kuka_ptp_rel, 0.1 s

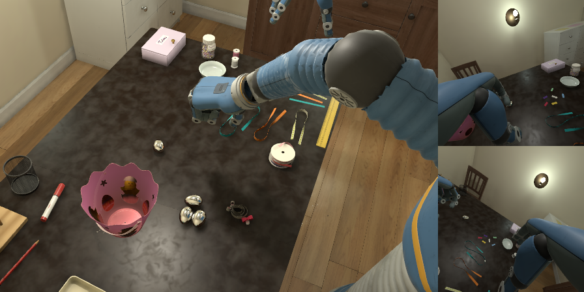R joints 154 27 -12 112 -20 -2 -9, 660 -494 372, 0 0 -100, 100 0 0, 154, tips 26 -17 196, 37 167 199, 7 168 200, -22 168 194. L joints 114 -3 37 84 63 28 -57, 788 -109 234, 4 -27 -96, -100 -3 -4, 42, tips 27 -23 198, 30 -112 181, 11 -70 120, -18 -65 107. Torso joints 381. Camera 472 790 1139, 22 -64 -74, -92 -38 6

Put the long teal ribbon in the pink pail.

L: PTP_REL {A1 -3.06, A2 -0.04, A3 1.49, A4 -1.34, A5 -4.74, A6 0.85, A7 3.64}
L: GRIP(28.8)
L: SET_thumb({thumb_x 1.1, thumb_y -3.6, thumb_z -6.3})
L: SET_index({index_x 0.1, index_y 3.0, index_z 0.0})
